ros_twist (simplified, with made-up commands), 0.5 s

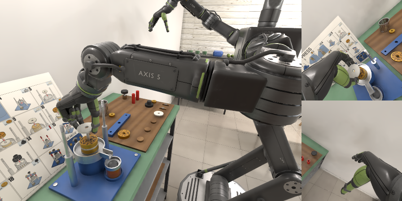R 547 -220 415, 0 0 -100, 100 0 0, 96, tips 15 -12 123, 21 106 124, 4 106 125, -13 107 122, -28 104 102. L 495 525 161, -1 -1 -100, -100 9 1, 43, tips 15 -16 124, 23 -73 126, 6 -73 125, -10 -43 56, -22 -42 51. Base. Camera 193 816 416, 32 -85 -41, -93 -37 4

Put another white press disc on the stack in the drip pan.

right_twist: {linear: {x: 0.000, y: 0.000, z: 0.000}, angular: {x: 0.00, y: 0.00, z: 0.00}}
right_gripper: {position: 0.096}
right_thumb: {thumb_x: 0.000, thumb_y: 0.000, thumb_z: 0.000}
right_index: {index_x: 0.000, index_y: 0.000, index_z: 0.000}
right_middle: {middle_x: 0.000, middle_y: 0.000, middle_z: 0.000}
right_ring: {ring_x: 0.000, ring_y: 0.000, ring_z: 0.000}
right_little: {little_x: 0.000, little_y: 0.000, little_z: 0.000}
left_twist: {linear: {x: 0.001, y: 0.000, z: -0.061}, angular: {x: 0.01, y: 0.00, z: 0.01}}
left_gripper: {position: 0.028}
left_thumb: {thumb_x: 0.000, thumb_y: 0.000, thumb_z: 0.000}
left_index: {index_x: 0.000, index_y: 0.000, index_z: 0.000}
left_middle: {middle_x: 0.000, middle_y: 0.000, middle_z: 0.000}
left_ring: {ring_x: 0.000, ring_y: 0.000, ring_z: 0.000}
left_little: {little_x: 0.000, little_y: 0.000, little_z: 0.000}
cmd_vel: {linear: {x: 0.000, y: 0.000}, angular: {z: 0.000}}
